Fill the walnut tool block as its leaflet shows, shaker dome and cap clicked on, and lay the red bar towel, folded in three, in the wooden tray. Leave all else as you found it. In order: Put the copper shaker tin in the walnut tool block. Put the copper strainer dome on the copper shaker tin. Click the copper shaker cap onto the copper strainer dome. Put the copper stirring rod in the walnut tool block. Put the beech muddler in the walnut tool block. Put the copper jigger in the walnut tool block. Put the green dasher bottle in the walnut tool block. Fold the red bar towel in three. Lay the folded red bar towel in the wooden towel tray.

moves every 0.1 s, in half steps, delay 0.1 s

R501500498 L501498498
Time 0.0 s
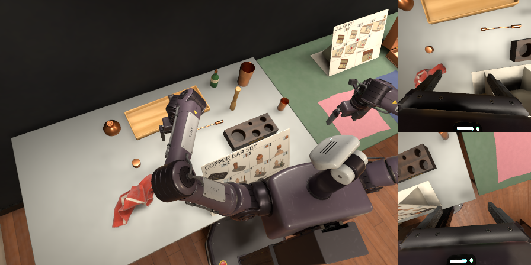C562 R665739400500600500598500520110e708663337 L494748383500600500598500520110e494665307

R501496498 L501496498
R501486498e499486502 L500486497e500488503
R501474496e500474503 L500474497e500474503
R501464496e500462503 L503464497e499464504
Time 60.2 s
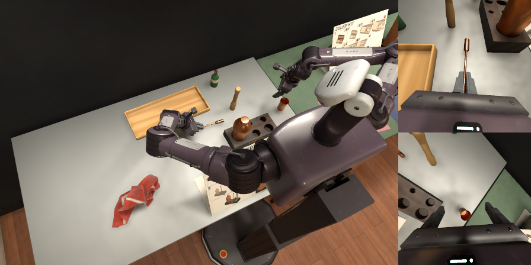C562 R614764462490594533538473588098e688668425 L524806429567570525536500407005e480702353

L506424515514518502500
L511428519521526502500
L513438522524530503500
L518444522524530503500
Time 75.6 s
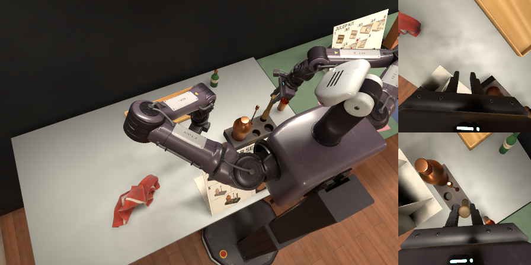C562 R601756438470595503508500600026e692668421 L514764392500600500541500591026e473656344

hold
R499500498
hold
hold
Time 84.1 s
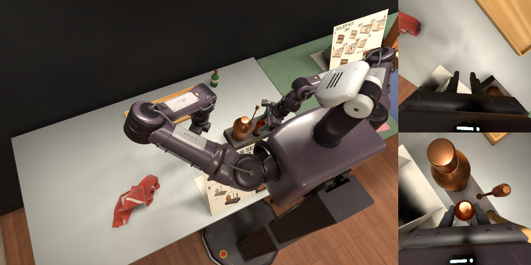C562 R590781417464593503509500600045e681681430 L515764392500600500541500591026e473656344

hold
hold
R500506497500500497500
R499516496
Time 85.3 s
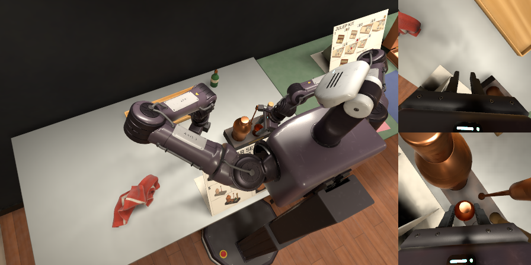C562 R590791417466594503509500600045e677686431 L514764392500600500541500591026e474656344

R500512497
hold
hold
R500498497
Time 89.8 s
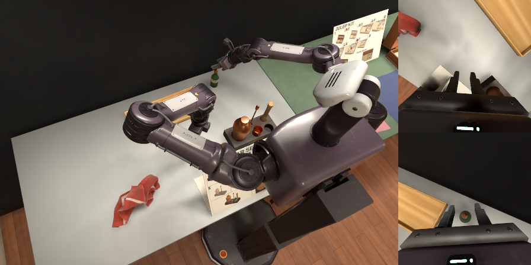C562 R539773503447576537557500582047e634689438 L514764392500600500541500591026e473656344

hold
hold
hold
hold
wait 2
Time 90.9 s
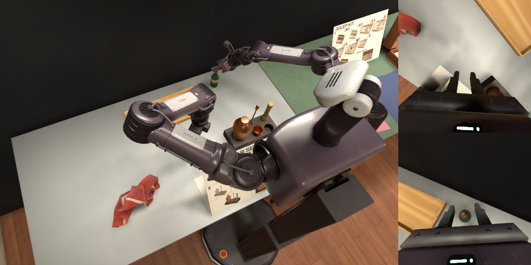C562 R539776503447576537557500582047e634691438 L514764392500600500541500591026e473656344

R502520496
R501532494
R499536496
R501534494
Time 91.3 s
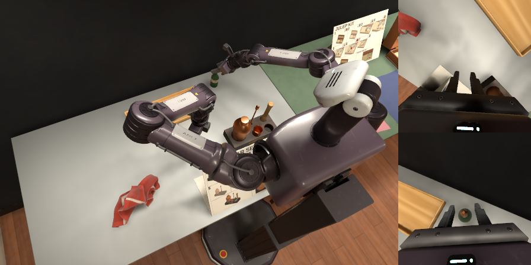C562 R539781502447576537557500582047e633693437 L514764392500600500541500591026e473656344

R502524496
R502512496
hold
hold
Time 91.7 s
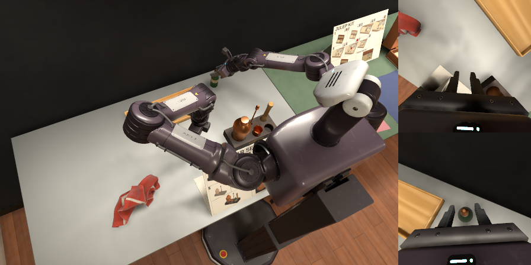C562 R539786502447576537557500582047e630697436 L514764392500600500541500591026e473656344

R503498498498500501465
R503498498
R502498496500500500500
hold
hold
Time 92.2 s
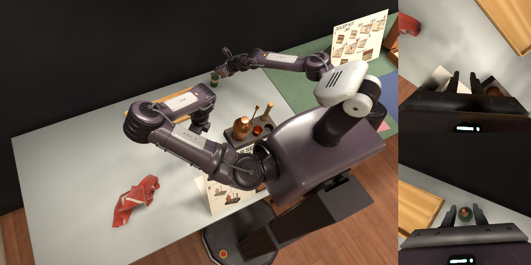C562 R539786502447576537557500582032e630697436 L514764392500600500541500591026e473656344

hold
hold
hold
R503482498500500500490
R505464497
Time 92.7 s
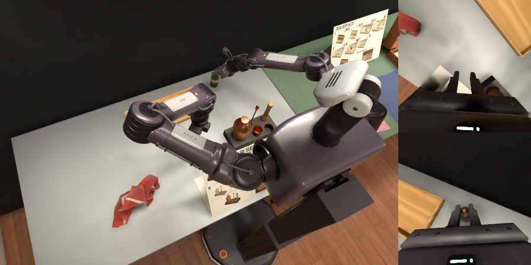C562 R539786502447576537557500582018e630697436 L514764392500600500541500591026e473656344

R514448495500498500500
R528440488500494500500e539460514
R553440477501486502500e565454515
R576448468500480500500
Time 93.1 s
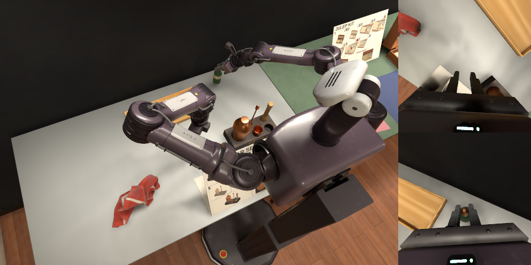C562 R543775500446576535554500584018e637691438 L514764392500600500541500591026e473656344

R589458464500480500500
R594466463501480502500
R597474463500480500500
R598480462500482500500
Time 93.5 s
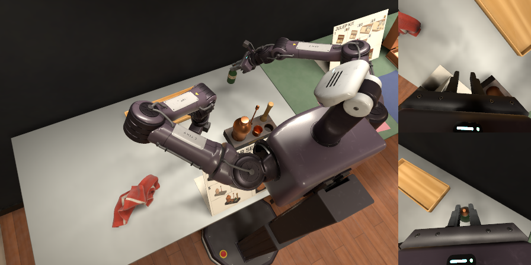C562 R562766493441576527541499591018e660682438 L514764392500600500541500591026e473656344

R597486461500482500500
R596492456500482500500e578486465
R591492448500482500500e573486461
R584492435500482500500e571488455
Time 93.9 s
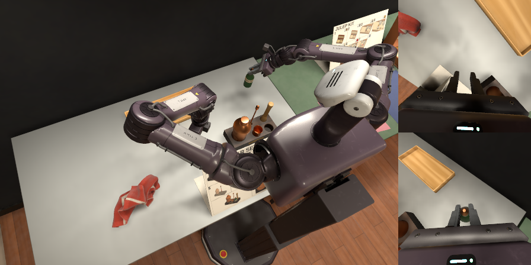C562 R583764484438576519529499596018e680679431 L514764392500600500541500591026e473656344

R577488426500484500500
R571486420500484500500
R566486417500484500500
R562486414500484500500
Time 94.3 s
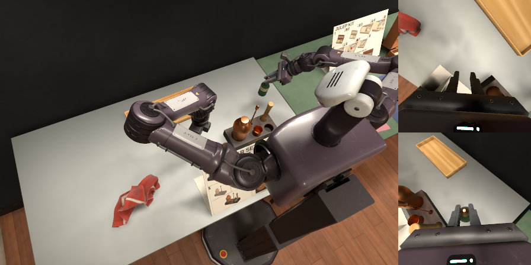C562 R600762468436576511517499599018e697677418 L515764392500600500541500591026e473656344

R559486410500484500500
R555488407498484501500
R545490404500484500500
R533496401500486500500
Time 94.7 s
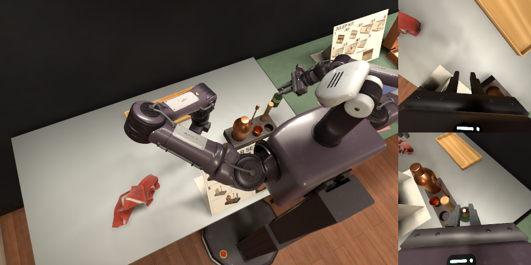C562 R613759449435576504505500600018e709678401 L515764392500600500541500591026e474656344

R502508403500486500500
R470520413500484500500
R455534434499486498500
R459542456499490498500
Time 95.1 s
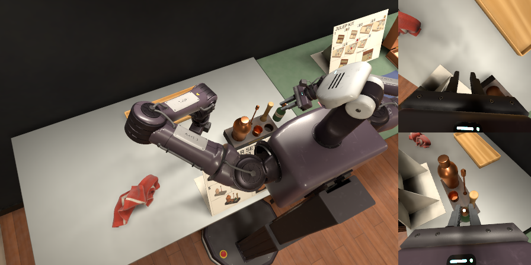C562 R611762429435576497494499600018e714678391 L515764392500600500541500591026e474656344

R474538477
R490532490
R500518493
hold
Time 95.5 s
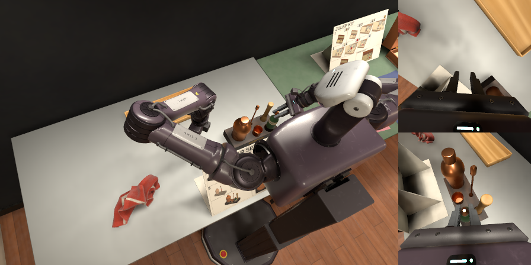C562 R606770425435576494491500600018e710679399 L514764393500600500541500591026e474656344

hold
hold
hold
hold
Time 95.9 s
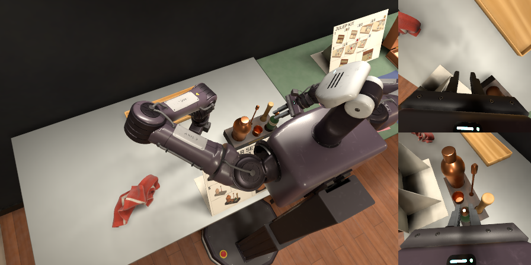C562 R606771425435576495491500600018e710679400 L515764392500600500541500591026e474656344

R499498498
R496498498
hold
hold
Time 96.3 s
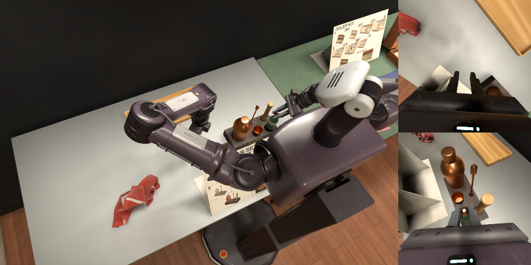C562 R606771425435576494491500600018e710679400 L515764392500600500541500591026e474656344

hold
R499504496
R498512494
R498516497
R500518497
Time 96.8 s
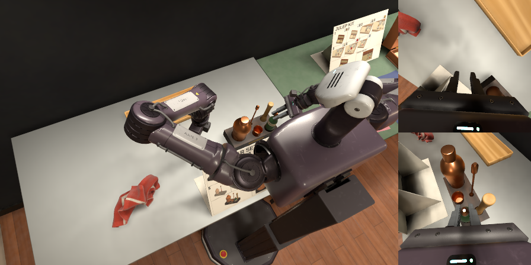C562 R605773425435576494491500600018e709679401 L515764392500600500541500591026e474656344

R500522497
R500526497
R500526497
R500528497
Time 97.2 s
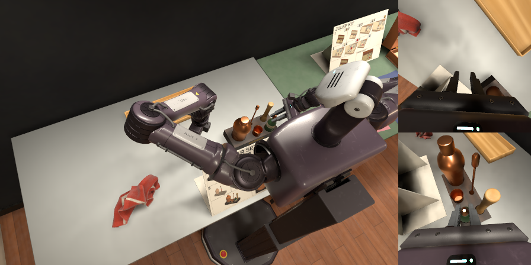C562 R606778425435576494491500600018e707680404 L514764392500600500541500591026e474656344

R500526497500500500500
R500520497
R500510497
hold
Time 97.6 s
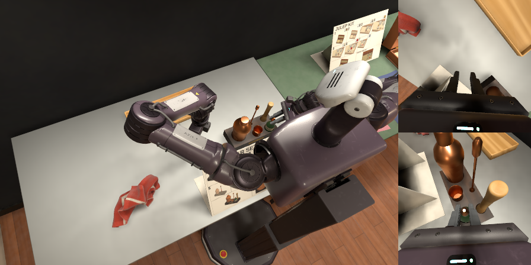C562 R605784425435576494491500600018e705682407 L514764392500600500541500591026e474656344

hold
R500498497
hold
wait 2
R499498498500500500516 L504498499500488500500
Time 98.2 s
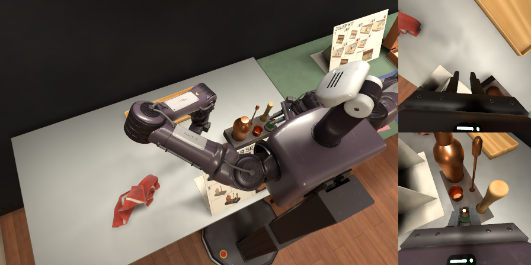C562 R605784425435576494491500600018e705682407 L514764392500600500541500591026e474656344

R500496497 L508498501502476499500
R509488499 L510498503502468499500
R520476501 L511496502502464499500
R532464500 L513496501500462500500
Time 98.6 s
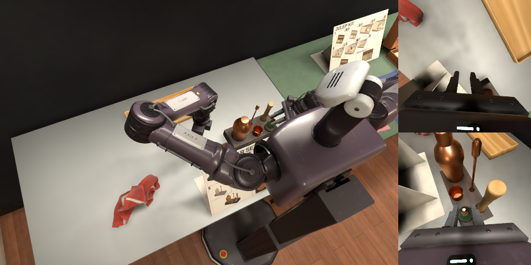C562 R607782425435576494491500600034e706681406 L516764393500600500523500597026e474657345

R540454501 L514496502500462500503
R542450512504498495500 L513496505502462499500
R539452521509496489500 L512496504502462499508
R531460534517494483500 L512496504502464499500
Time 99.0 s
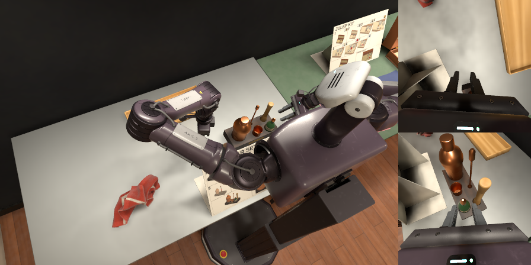C562 R616772427437578496490498600034e712678395 L519763395501600501494499600026e474658347

R526466543523492477512 L512496504502464499514
R519472551524492475500 L512496504500462500500e504498512
R512472555524492475530 L511496502500462500505e506498513
R508470556524492475500 L512496504502462499500e504502509
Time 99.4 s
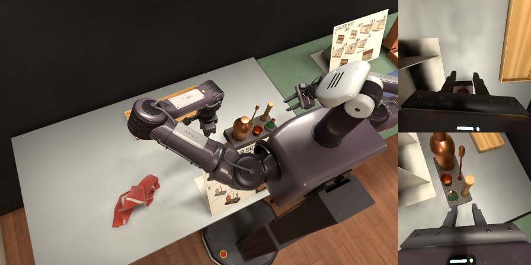C562 R621765437451587506483484597035e713677393 L522762396501600501466499594044e475659349

R504468551523494474540 L514494502502462499506
R498462546523494474526 L513494501502462499500
R492458540524492475529 L510496500502464499505
R489452533524492475500 L510494500500464500500
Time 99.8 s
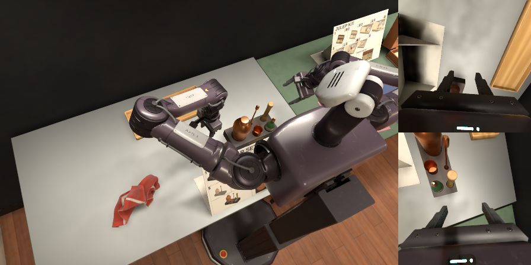C562 R622758449467592520473471592089e709677401 L525761397501600502440499580055e475659350

R491450529524494475500 L513494501500462500505
R493456522519494479500 L513494501502462499500
R493466515514494485500 L513492501502462499506
R496482505509498491500 L513492501502462499500
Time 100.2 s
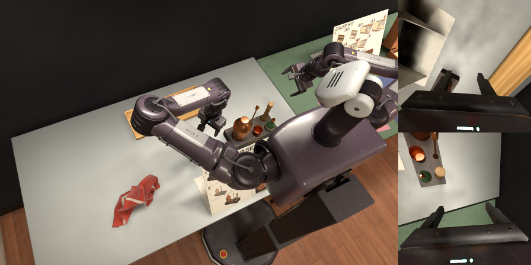C562 R620748455481592533463462585100e703675410 L528760398500600503420499560066e476661352

R500494500 L513492501500462500505
L512492499500462500500e509494513
L511492502502462499506
L511492502502462499500
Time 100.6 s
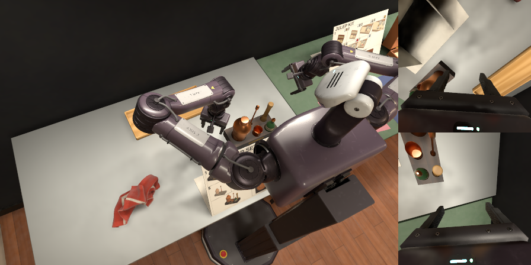C562 R619747456484592536462461584100e702675412 L530759398500600503406499534077e477660354

L510492500502464499505
L510490500500462500500
L510490500500462500505
L510490500502462499500
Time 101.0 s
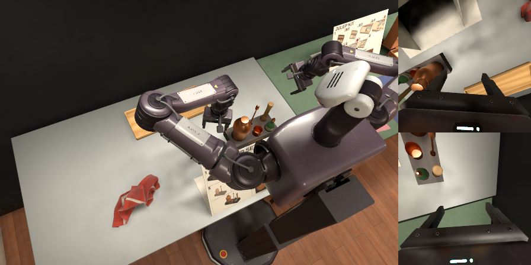C562 R619747456484592536462461584100e702675412 L533757399499600504400499505087e478661356

R499498496 L512490499502462499506
L512490499502464499500e513478511
L509490499502464499505e510474507
L509488499500462497500e505488504
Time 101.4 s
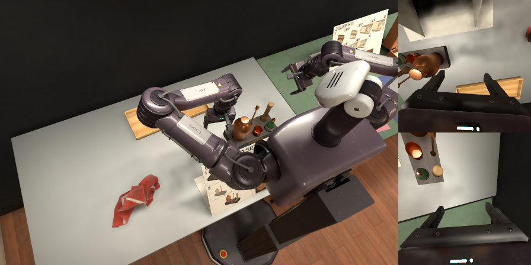C562 R619747456483592536462461584100e702675412 L535755400499600505403500477098e480659358

L509490499500462497500
L510490500502462499500
L509488499502462499500e511488509
L509488499502462499500e512474506
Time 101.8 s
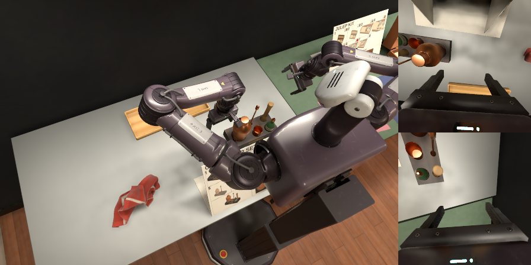C562 R619747456483592536462461584100e701675412 L538753400499600505414502449099e481658359

L509488499500462497500e508482504
L508488497500464497500
L506488498502464499500
L508488497502462499500
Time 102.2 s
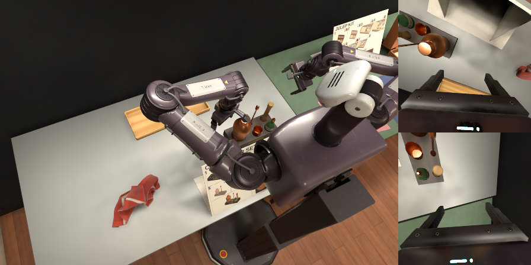C562 R620747456483592536462461584100e701675412 L540750400499600505432503427099e482654360

L508486497502462499500e511484505
L508486497500462497500e513474501
L508486497500462497500e508484501
L508488497502462499500e506494505
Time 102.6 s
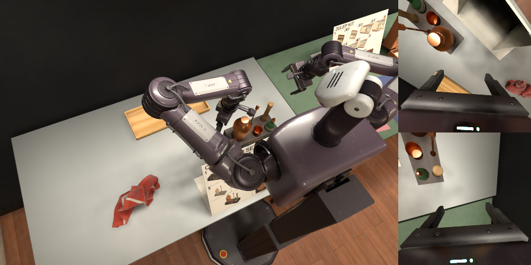C562 R619747456483592536462461584100e701675412 L541747401499600506456505410099e484651360

L505488497502462499500
L505488497500464497500e504494502
L505486497500464497500e510478500
L507486495502462499500e513478501
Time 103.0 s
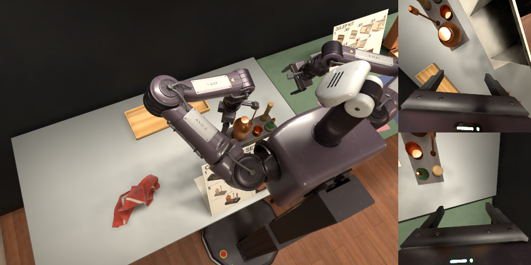C562 R619747456483592536462461584100e701675412 L543745401498600506483506402099e485650361

L507486495502462499500e508488501
L507486495502462499500e502498503
L505486497502462499500
L505488497500462497500
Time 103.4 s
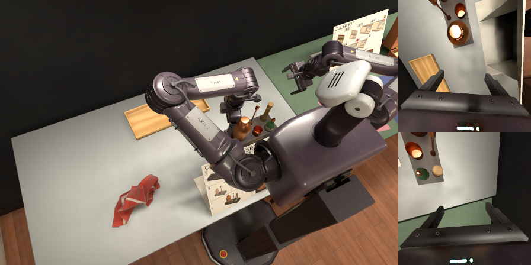C562 R620746456483592536462461584100e701675412 L545742400497600506513507401099e487646361

L505488497500464497500e507488500
L505488497502468499500e513474498
L505490497502474499500e512482499
L504494495500486500500
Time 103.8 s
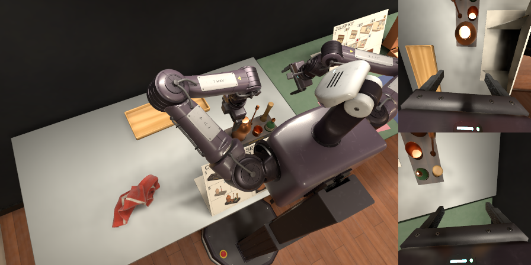C562 R619747456483592536462461584100e701675412 L546739400497600507538507408099e488644361

L499496496500496500500
hold
hold
hold
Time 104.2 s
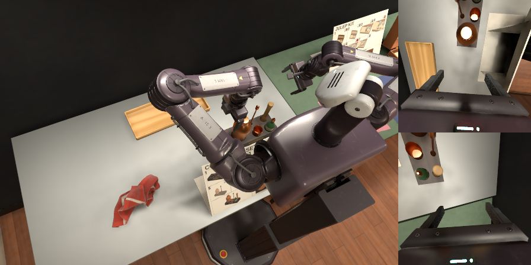C562 R619747456483592536462461584100e701675412 L546739400497600506542507409099e489643361

hold
L499500496
R501500494
L498500497
R499498496
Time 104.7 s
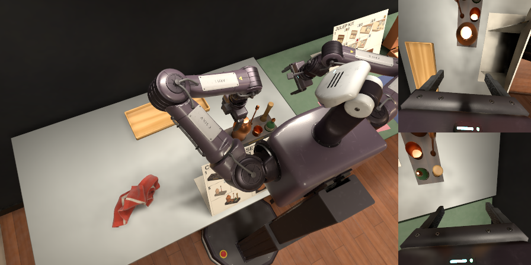C562 R620747456483592536462461584100e702675412 L546739400497600506542507409099e489643361

hold
hold
B500501500
B499505500
B498512500
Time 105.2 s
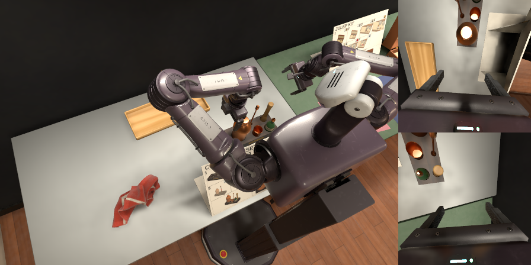C562 R620747456483592536462461584100e702675412 L546739400497600506542507409099e489643360

B497518500
B496524500
B495529500
B495535500
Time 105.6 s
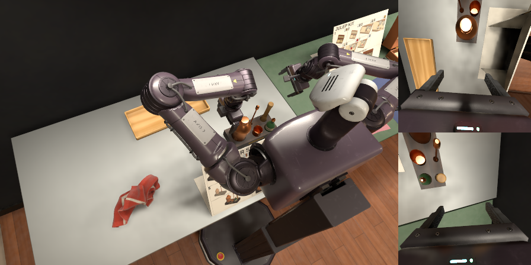C562 R614747452483592536462461584100e695675408 L540739396497600506542507409099e482643356

B494540500
B493544499
B492548499
B491553500
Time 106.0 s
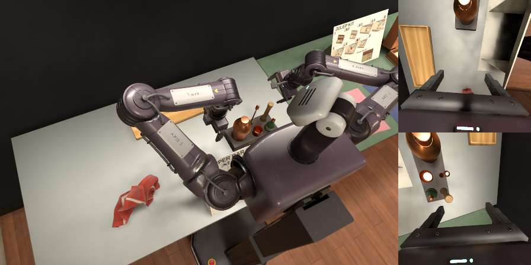C562 R599747442483592536462461584100e681675399 L525739386497600506542507409099e468643347

B491557500
B490560500
B490562500
B490565500
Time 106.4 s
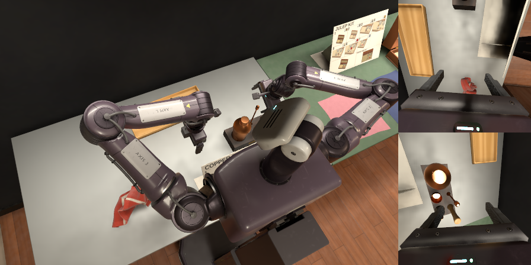C562 R578747428483592536462461584100e660675384 L505739372497600506541507409099e447643333

B490566499
B489567499
B488568500
B489569500
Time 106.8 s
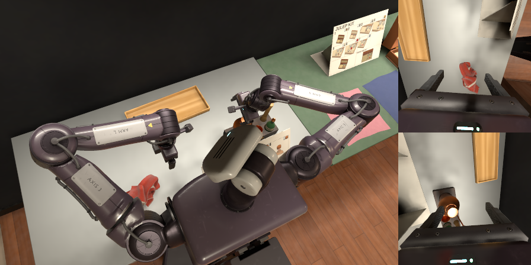C562 R554747412484592536462461584100e636675368 L480739356497600506541507409099e423643317

B489568499
B489567499
B489566500
B490564500
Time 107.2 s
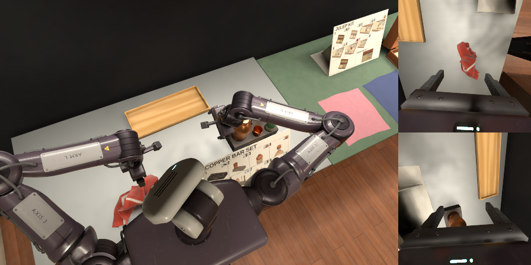C562 R529747394484592536462461584100e611675350 L455739339497600506541507409099e397643300

B490561500
B491558500
B491555500
B492551499
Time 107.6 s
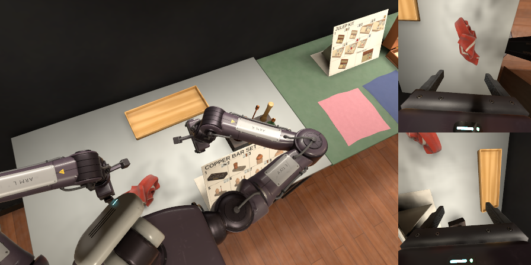C562 R505747379484592536462461584100e587675335 L431739324497600506541507409099e374643285

B492546499
B493542500
B494537500
B495532500
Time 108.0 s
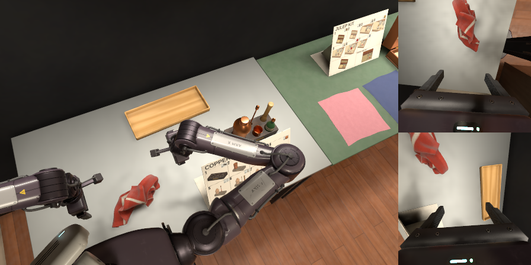C562 R488747367484592536462461584100e570675323 L413739312497600506541507409099e357643273

B496526500
B497521500
B498515500
B498509500
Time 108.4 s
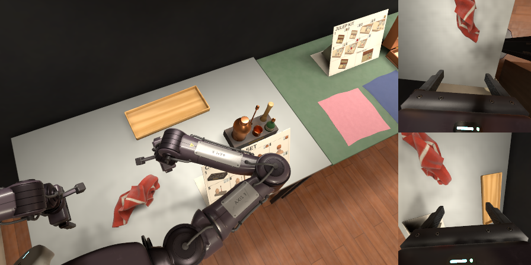C562 R477746360484592536462461584100e559675316 L403739305497600506541507409099e346643266

hold
hold
hold
hold
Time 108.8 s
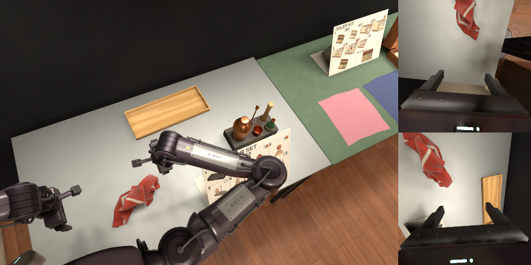C562 R476747359484592536462461584100e557675315 L401739304497600506541507409099e344643265

hold
hold
E497500
E479503
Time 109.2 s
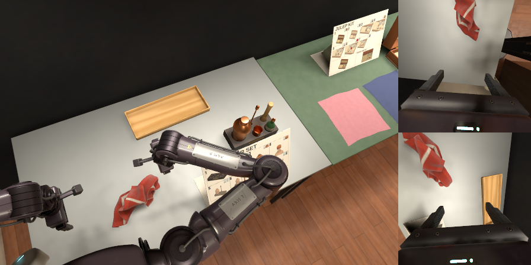C562 R476747359484592536462461584100e558675315 L402739304497600506541507409099e344643265

E449508
E416514
E394517
E390518
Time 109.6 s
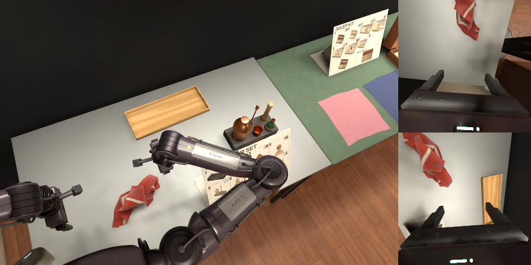C562 R476747359484592536462461584100e558675315 L402739304497600506541507409099e344643265

E405515
E437510
hold
hold
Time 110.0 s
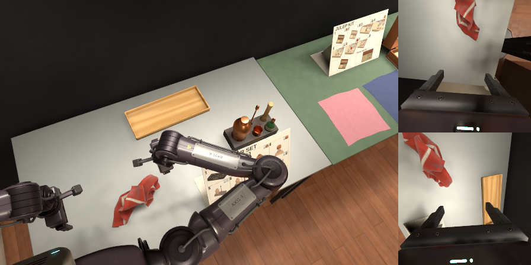C562 R476747359484592536462461584100e558675315 L402739304497600506541507409099e344643265

hold
hold
hold
hold
L501512503495492494500
